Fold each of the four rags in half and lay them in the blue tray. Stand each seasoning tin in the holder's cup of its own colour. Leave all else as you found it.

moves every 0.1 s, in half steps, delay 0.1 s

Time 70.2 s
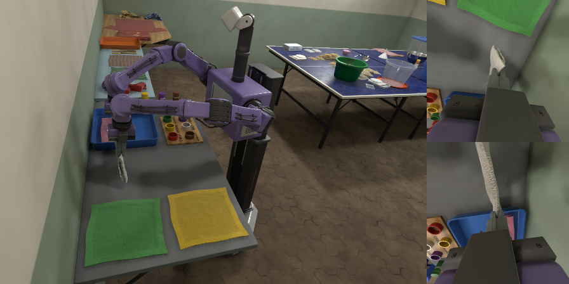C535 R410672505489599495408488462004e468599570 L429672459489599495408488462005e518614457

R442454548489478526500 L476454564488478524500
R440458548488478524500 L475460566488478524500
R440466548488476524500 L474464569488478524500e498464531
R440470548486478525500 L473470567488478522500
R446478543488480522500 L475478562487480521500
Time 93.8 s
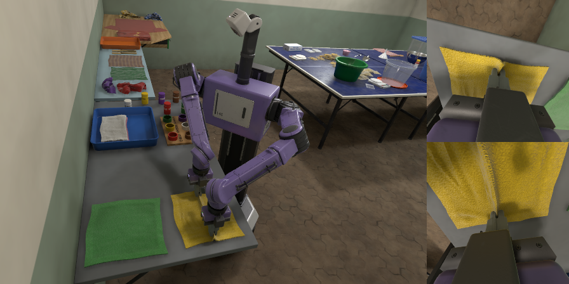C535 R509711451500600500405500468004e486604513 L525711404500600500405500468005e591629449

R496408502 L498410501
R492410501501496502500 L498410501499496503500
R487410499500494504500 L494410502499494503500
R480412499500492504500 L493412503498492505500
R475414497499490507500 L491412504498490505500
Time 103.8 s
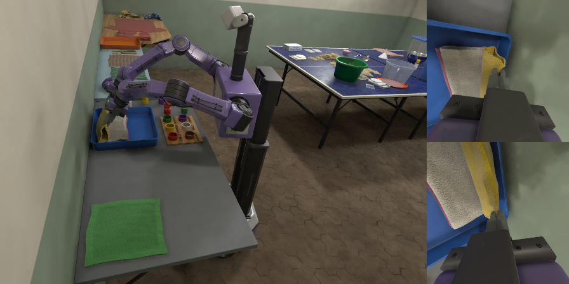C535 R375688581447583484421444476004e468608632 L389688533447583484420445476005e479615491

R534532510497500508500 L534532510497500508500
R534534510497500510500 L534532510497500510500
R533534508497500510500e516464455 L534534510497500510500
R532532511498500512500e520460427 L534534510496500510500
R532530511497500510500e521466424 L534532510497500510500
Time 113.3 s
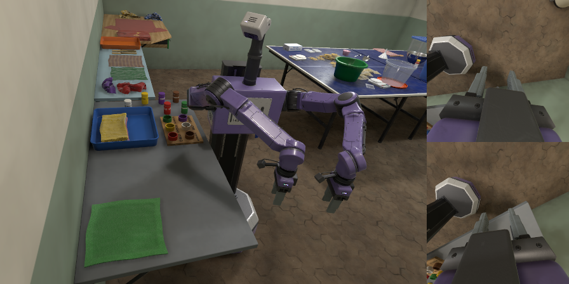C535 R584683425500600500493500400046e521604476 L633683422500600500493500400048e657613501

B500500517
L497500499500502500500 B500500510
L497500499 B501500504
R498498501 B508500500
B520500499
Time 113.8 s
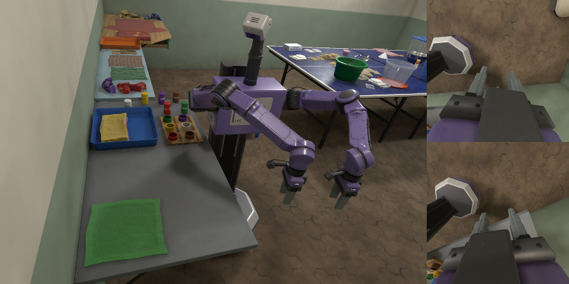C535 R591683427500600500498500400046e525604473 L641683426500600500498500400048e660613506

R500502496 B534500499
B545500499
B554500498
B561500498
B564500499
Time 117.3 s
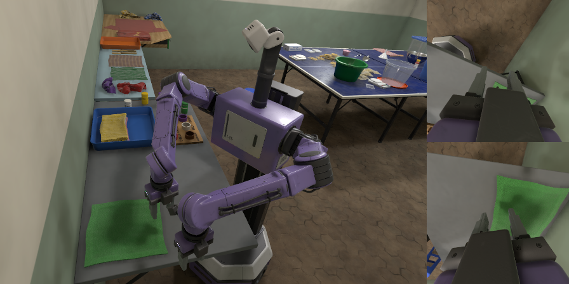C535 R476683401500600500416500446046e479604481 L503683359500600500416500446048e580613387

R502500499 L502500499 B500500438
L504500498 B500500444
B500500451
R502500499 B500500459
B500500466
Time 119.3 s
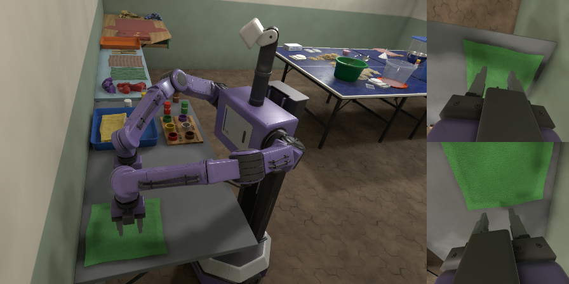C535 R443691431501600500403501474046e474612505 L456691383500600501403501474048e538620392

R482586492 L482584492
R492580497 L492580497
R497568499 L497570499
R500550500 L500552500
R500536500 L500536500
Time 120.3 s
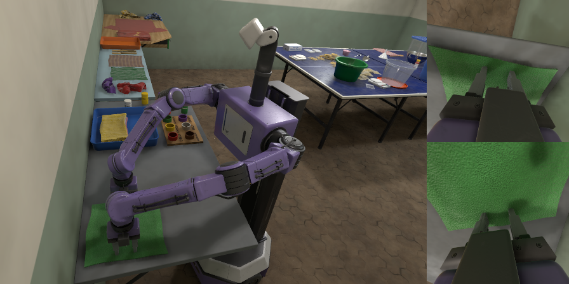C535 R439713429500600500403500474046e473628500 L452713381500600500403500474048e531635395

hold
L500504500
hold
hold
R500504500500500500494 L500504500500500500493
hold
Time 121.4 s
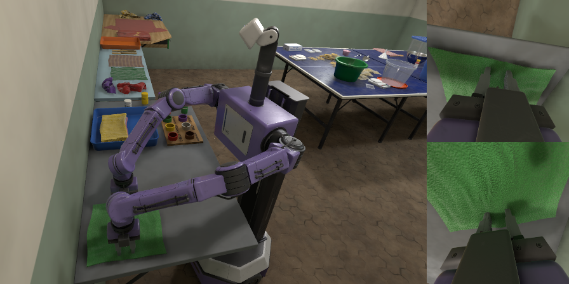C535 R439714429500600500403500474032e473628500 L452714381500600500403500474033e531635395

hold
R500504500500500500494 L500502500500500500494
hold
L500504500502500499497
hold
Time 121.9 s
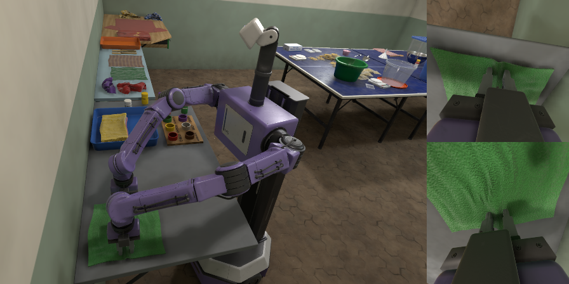C535 R439714429500600500403500475024e473628500 L452714381500600500403499474025e531635395

hold
L500504500499500498500
R498502501500500500492 L500504500499500498494
hold
L500504500500500500500
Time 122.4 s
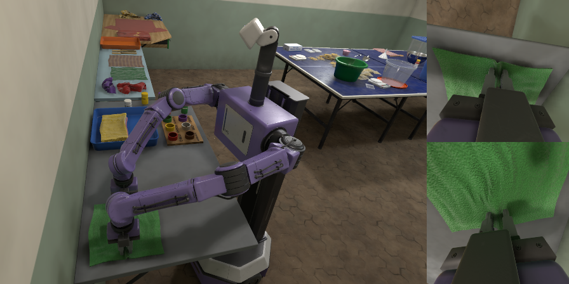C535 R439714429500600500403500475016e473628500 L452714381500600500403500474017e531635396

R498504501502500499497
hold
hold
R500502500500500500500
hold
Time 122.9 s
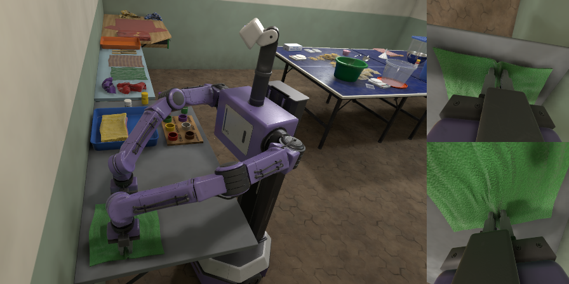C535 R439714429500600500403500475014e473628499 L452714381500600500403500474017e531635395

R500502500500500500495 L500504500500500500493
hold
L500502500500500500497
hold
L500504500500500500503
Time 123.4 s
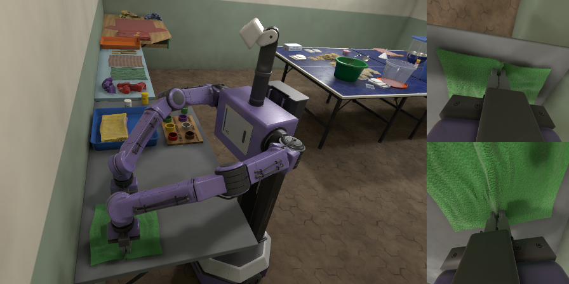C535 R439714429500600500403500475008e473628499 L452714381500600500403500474006e531635395

R498504501500500500495 L500504500500500500495
hold
hold
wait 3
R498488501 L500488500
R498472501 L500472500
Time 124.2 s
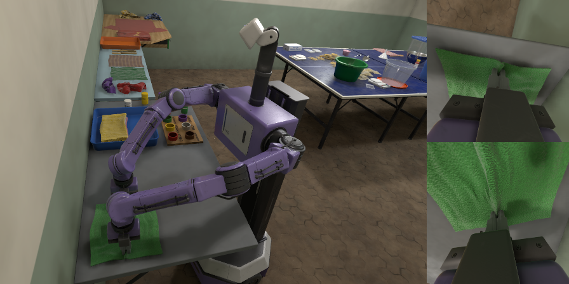C535 R439714429500600500403500475004e473628500 L452714381499600500403499474005e531635395

R500446500 L499448498
R500426500 L502426499
R501414502 L503414501
R499410503 L501408502
R498410505501498502500e501456519 L500410504
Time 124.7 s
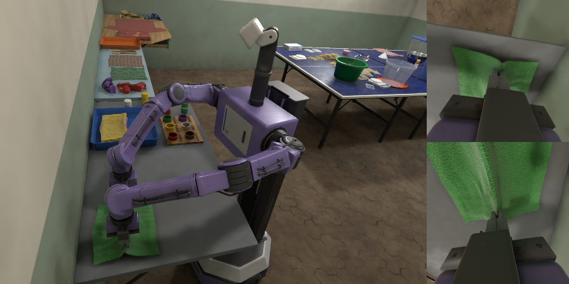C535 R439704429500600500403500475004e474622501 L452704381499600500403499474005e533629394

R496410506499496503500 L499410507499498503500
R493410509498496505500 L498412512500496504500
R491412515499496507500 L498410516499494507500
R487414521497494510500 L498414522497492510500
R480416525497490510500 L497416529496490510500
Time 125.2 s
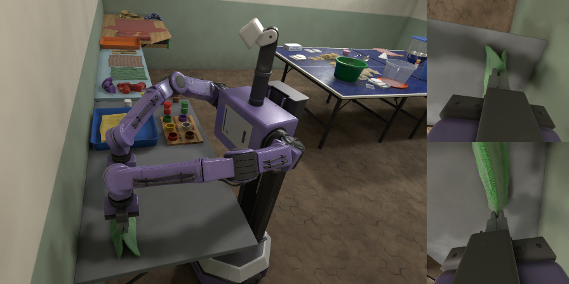C535 R438686431497600499404497473004e474612505 L452686383497600499404497473005e536620395

R472422533496486512500 L492422540495488513500
R465428542495484515500 L490428549495486515500
R459436549494482517500 L490436560494482517500
R455444555493480520500 L489442567493480520500e521454509
R452450556493478520500 L488450572493478520500e519454514
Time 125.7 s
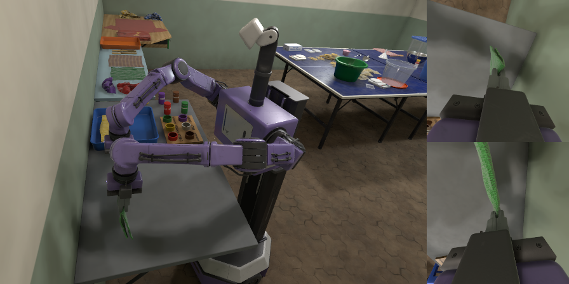C535 R432670437488599495407487465004e475601515 L450670391488599495407487465005e540610395

R451456559491476521500 L485456575491476521500
R449462560491476521500 L484464578491476521500
R449470560489476520500e486480588 L485468580489476520500
R449474560489476520500 L486474581489476520500
R451478559488476518500 L486478581489476520500
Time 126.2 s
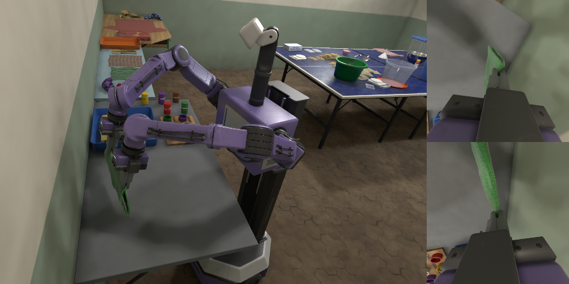C535 R422661449476596486417472452004e473593530 L447661406476596486417472452005e543602399

R455482553490478517500 L485484575490478517500
R462488546491480515500 L487488564491480515500
R470494534494486511500 L491494547494486511500
R479496522495490509500 L494496533495490509500
hold
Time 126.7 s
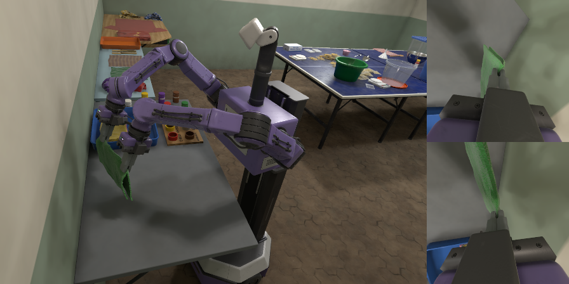C535 R413658459469592475429460443004e470593545 L444658420469592475428460443005e540597407

hold
hold
L500500500
L500500500500498500500
hold
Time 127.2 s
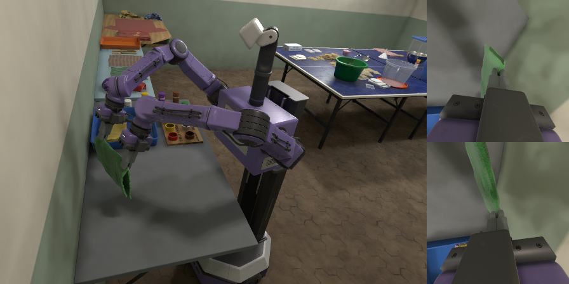C535 R412658461468591473431458442004e470593548 L444658423467591473430458442004e540597408

R501500502
hold
hold
hold
hold
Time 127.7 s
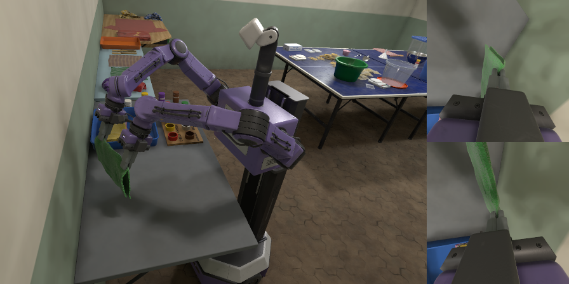C535 R412658461468591473430458442004e470593548 L444658423468591473431458441004e539597408

hold
hold
hold
hold
hold
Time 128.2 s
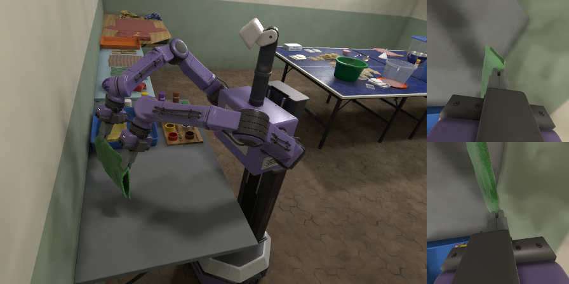C535 R412658461468591473430458442004e470593548 L444658423468591473431458441004e539597408

hold
hold
hold
hold
hold
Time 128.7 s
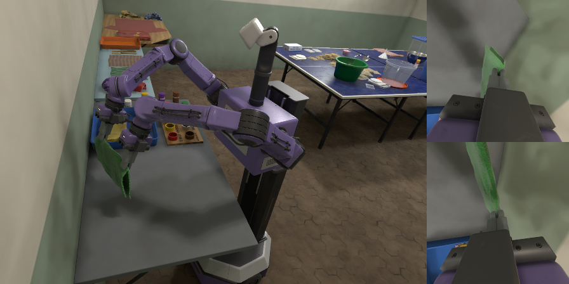C535 R412658461468591473430458442004e470593548 L444658423468591473431458441004e539597408

hold
B500500504
B500500511
B500500520
B500500528
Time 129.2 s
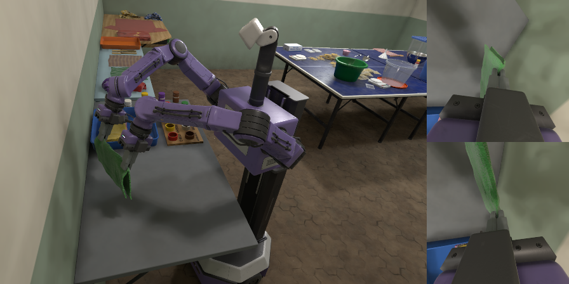C535 R412658459468591472431458441004e469593547 L445658421468591472431458441004e541597408

R500498496 B500500535
L503498497 B500500543
R501500497500498500500 B500500550
B500500556
R503500497 B500500562
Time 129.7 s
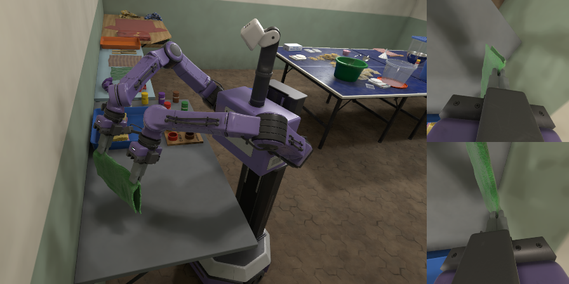C535 R420658437472591468440458432004e465593532 L457658405472591468440458432004e554597405

L502500499 B500500567
L502500499 B500500572
B500500576
B500500580
L502500499 B500500583
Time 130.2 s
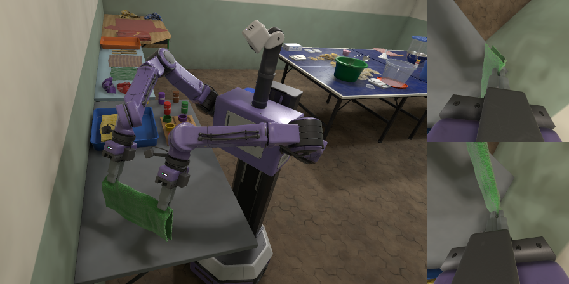C535 R442658402481591462459458419004e461593505 L486658379481591462459458419004e580597404

L502500499500498500500 B500500584
B500500585
B500500586
B500500586
R503498501 B500500585
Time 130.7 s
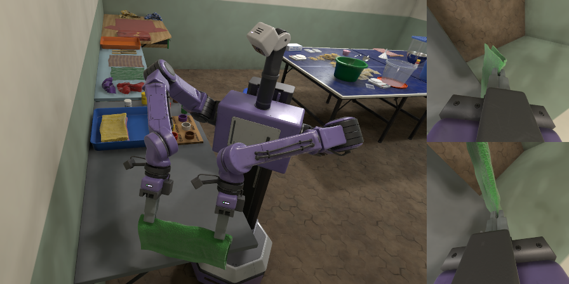C535 R479658367494591458486458410004e466593471 L529658359494591458486458410004e610597411

B500500582
L501498502 B500500579
B500500576
B500500572
R498500501 B500500567
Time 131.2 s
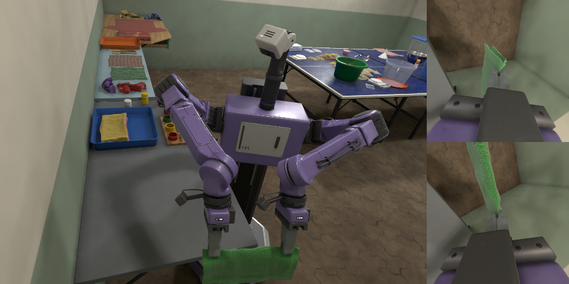C535 R524658346506591458513458410004e481593442 L573658353506591458513458410004e636597427

B500500561
B500500555
B500500548
R496498502 L497500499 B500500541
B500500534
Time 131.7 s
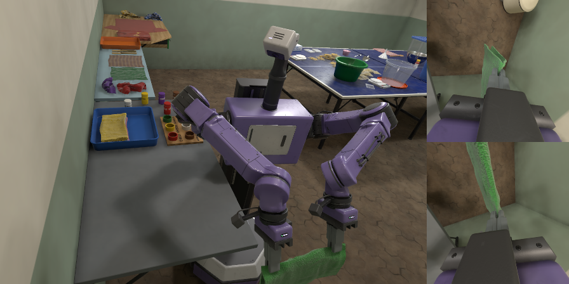C535 R560658340515591461532458415004e497593424 L606658358515591461532458415004e651597443

B500500527
L496500502 B500500518
R497500499 L496498502500500500500 B500500510
R496500500 B498500503
B489500500
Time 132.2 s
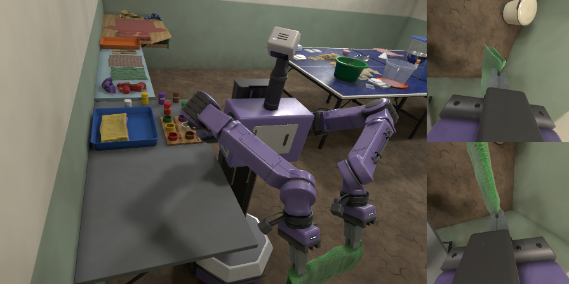C535 R574658340518591462539458418004e504593418 L619658361518591462540458418004e656597450

L498500501 B476500499
B463500499
B452500499
B444500500
B438500500
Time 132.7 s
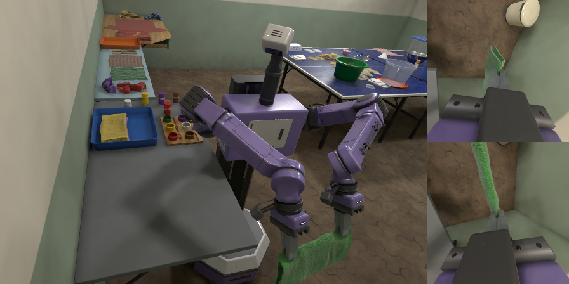C535 R570658353518591462539458418004e500593431 L615658374518591462539458418004e652597464

B436500500
B436500499
B439500499
B445500500
B455500500
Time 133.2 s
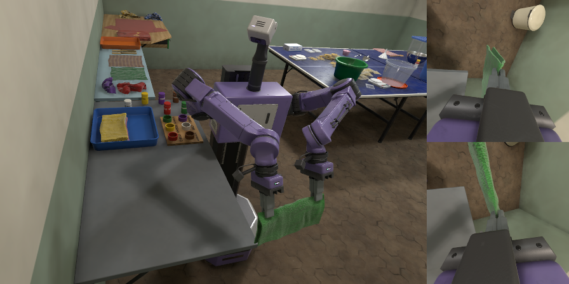C535 R560657385518591462539458418004e491593463 L605658407518591462539458418004e643597495

B466500500
B479500500
B492500499
B499500496
B501500491
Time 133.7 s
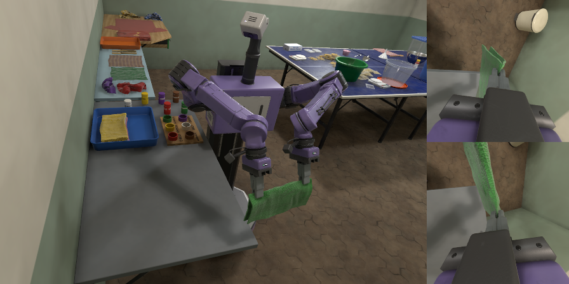C535 R556657401518590462539457418004e486593479 L601657422518590462539457418004e639597511

B500500484
B500500477
L497496503 B500500470
B500500464
R497502499 B500500458
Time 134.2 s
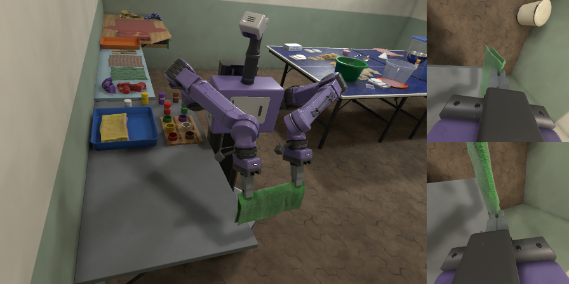C535 R546657401516591461534458416004e481593483 L592658419516591461534458416004e635597505

R497500499 L497500499 B500500453
R496498502500502500500 B500500448
L496498502500502500500 B500500443
B500500438
B500500433
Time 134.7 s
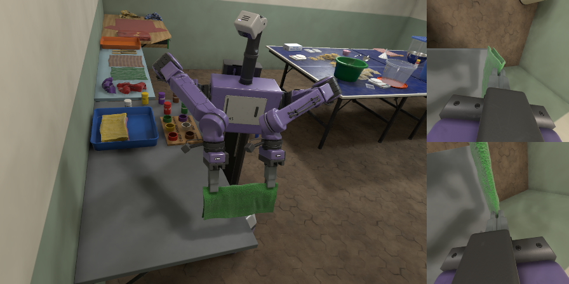C535 R516658405508591459518458411004e468593497 L565658414509591459519458411004e623597491

R498500501 B500500429
L499500503 B500500425
B500500422
B500500419
B500500417
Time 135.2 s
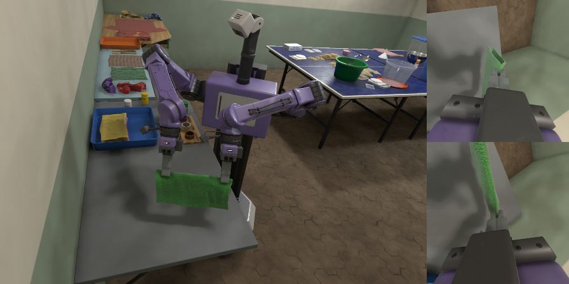C535 R475658420497591458494458409004e453593522 L525658417497591458494458409004e601597476

B500500415
B500500413
B500500412
B500500412
B500500412
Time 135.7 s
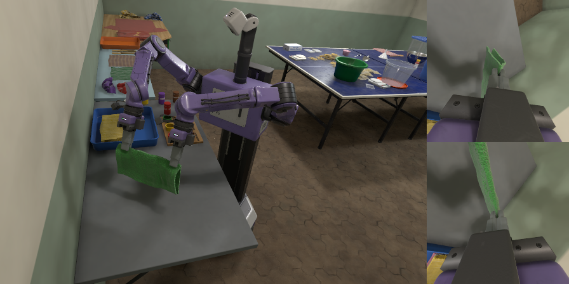C535 R434658452484591461466458416004e444593556 L480658433484591461467458416004e571597466

L500498500 B500500413
B500500414
B500500415
L501500502 B500500417
B500500419
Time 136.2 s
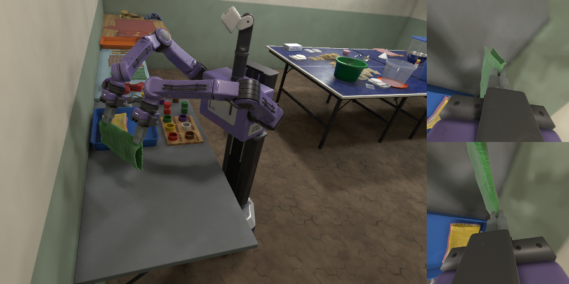C535 R404658495473591468442458431004e447593591 L442658463473591468442458430004e539597465

B500500423
B500500426
B500500430
B500500434
L501500497 B500500439
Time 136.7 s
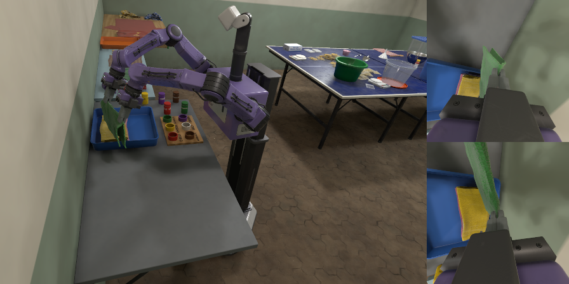C535 R391658540465591477425458450004e459593620 L418658498465591477425458449004e512597473

B500500444
B500500449
R501500497 B500500454
B500500460
L501498497 B500500467
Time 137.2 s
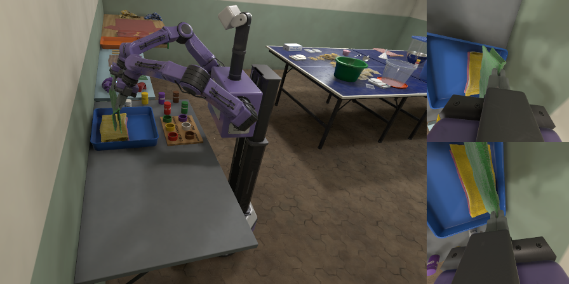C535 R389658573461591484416458466004e471593638 L408658527461591484416458466004e494597483

B500500473
B500500479
R499498498 L501500497 B500500485
R498498496 L501500497 B500500492
hold
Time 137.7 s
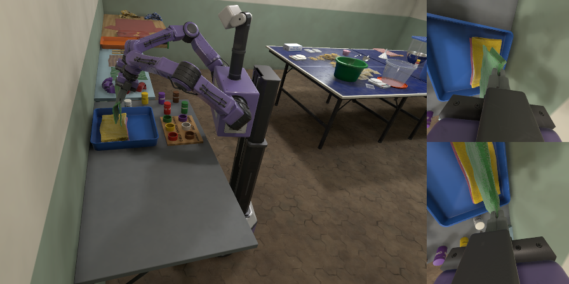C535 R391658588460591488413458474004e479593645 L405658540460591488413458474004e487597489

hold
hold
hold
hold
hold
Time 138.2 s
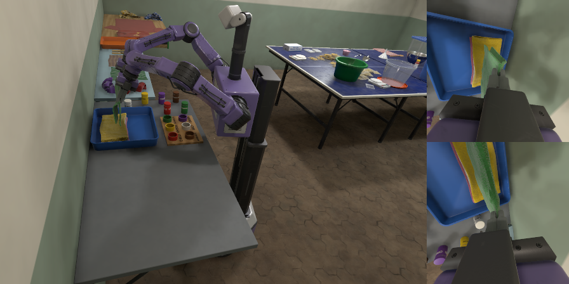C535 R391658588460591488413458474004e479593645 L405658541460591488413458474004e487597489

hold
hold
hold
hold
hold
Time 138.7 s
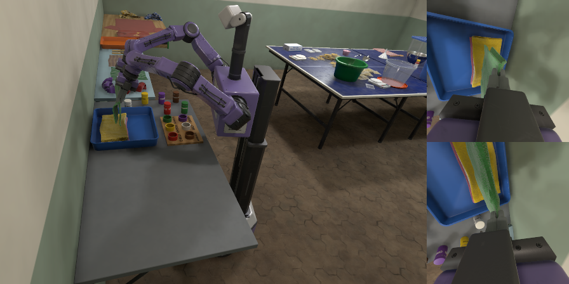C535 R391658588460591488413458474004e479593645 L405658541460591488413458474004e487597489

hold
hold
Re505492491
Re514474471
R502500499e523460452
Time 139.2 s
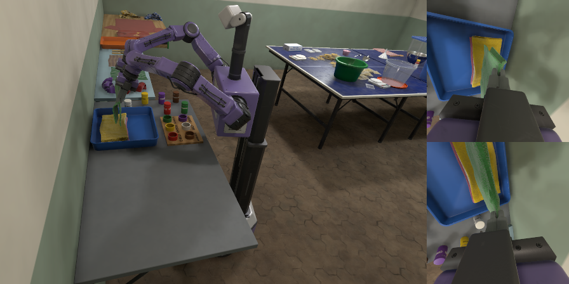C535 R391658588460591488413458474004e479593645 L405658541460591488413458474004e487597489

Re528454437
Re530458430
Re528462426
Re526470427
R491498499e515482442 L495500498
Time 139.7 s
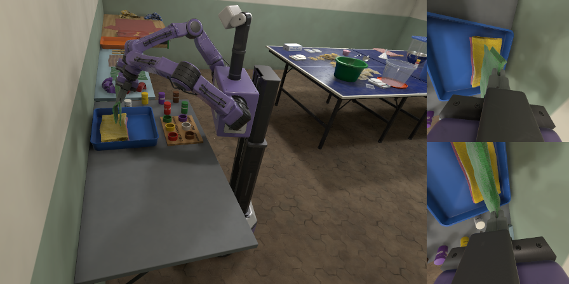C535 R391658588460591488413458474004e484585633 L405658541460591488413458474004e487597489

R483498496499500503500e500496463 L486500493499500503500
R471500488500500504500 L473500487497500503500
R462504485498500505500 L463502483498500505500
R456506481499500507500 L456506481497500508500
R452508478497500508500 L453508480
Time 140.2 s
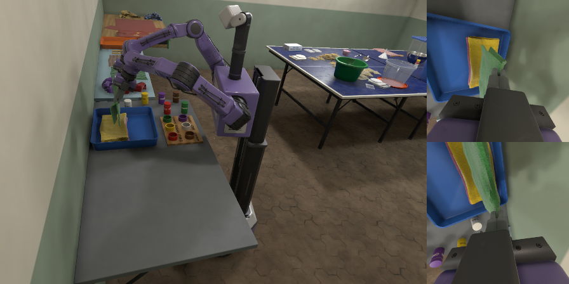C535 R387658587458590488414456474004e484584624 L401658539458590487414457474004e486598490

R452512478497500508500 L454512478497500508500
R452514478497500508500 L454512478499500507500
R453518480499500507500 L455516479499500507500
R456520481499500507500 L458520481498500505500
R459526484 L459526484498500505500
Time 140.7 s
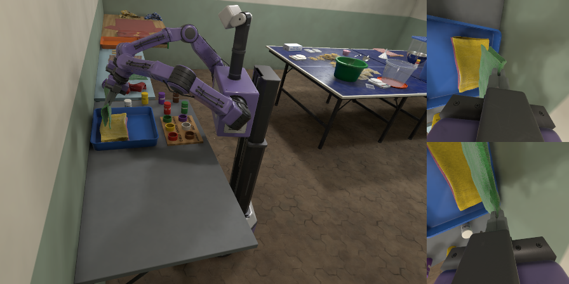C535 R377660582454588486416452474004e478590621 L392660535454588486416452474004e483602491

R464530486 L464532486
R470538491499500503500 L470538491
R475542493 L477544492
R483548494 L483546494
R488548496 L488550496
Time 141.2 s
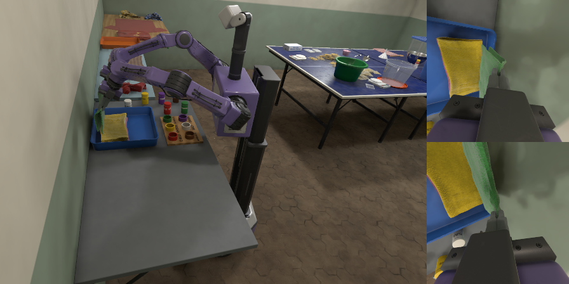C535 R370667580453587485417450474004e472597618 L385667532453587485417451474004e479607493

R495550498 L495550498499500503500
R503550501499500503500 L503550501500500504500
R512548504498500505500 L512548504498502505500
R517544506497500508500 L519546505499502507500
R525542507497500508500 L524542505497500508500
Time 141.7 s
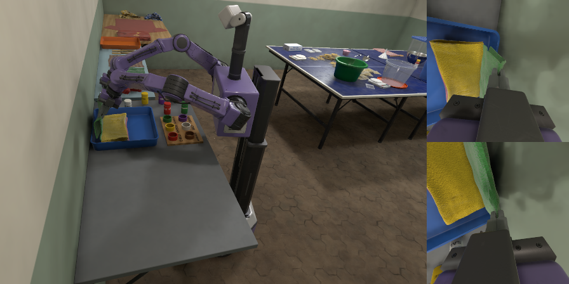C535 R369677579452586485418449475004e469601617 L384677532452586485418449475004e477612492

R529538508499500507500 L529538508497500508500
R532538511499502507500 L532536509499500507500
R535534512499502507500 L534534510499500507500
R537532511499500507500 L537534511499500507500
R537532511499500507500 L537532511497500508500
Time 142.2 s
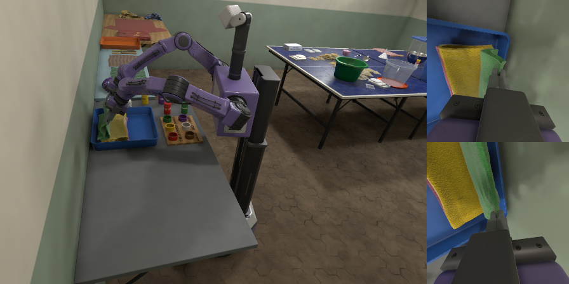C535 R375685581447583484420445476004e472597617 L389685533447583484420445475004e478611490

R537534511497500508500 L537532511497500508500
R535534512497500510500 L536534509497500510500
R535534512496500510500 L534534510497500510500
R534532510498500512500 L534534510496500510500
R537534511497500510500 L536534509497500510500
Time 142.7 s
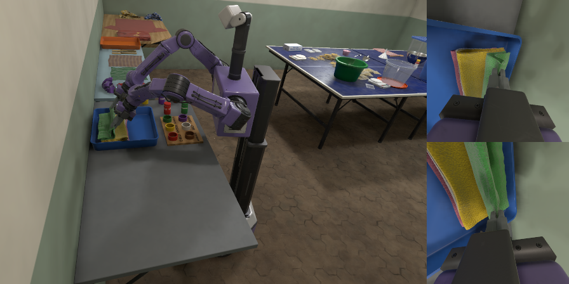C535 R382692583442580482424440476004e474594615 L397692536442580482424440476004e479610490

R537534511499500507500 L537534511497500508500
R538532513498500505500 L539532510
R538530513 L539532512
R535528512 L537528511
R532524509 L532524511
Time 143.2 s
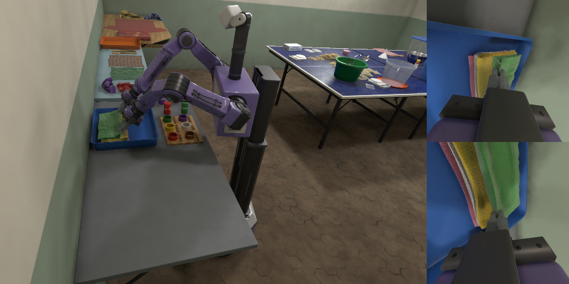C535 R390699586439577481427436477004e476593610 L404699538439577481427436477004e479609492

R525518507 L526518507
R519512505 L519512505
R512508504
hold
hold
